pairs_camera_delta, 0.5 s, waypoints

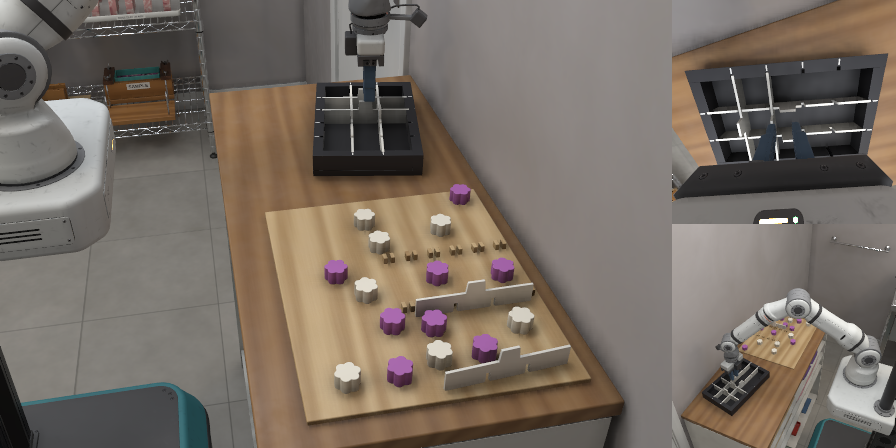R 62 -249 1453, 1 82 57, 1 57 -82, 22. Base. Camera 723, -1 -82 -57

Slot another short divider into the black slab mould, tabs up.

position x=+44 y=+95 z=-154 rotation rx=+0.4 ry=-3.1 rz=-2.2 | base forward=+0 left=+0 turn_left=+0.0
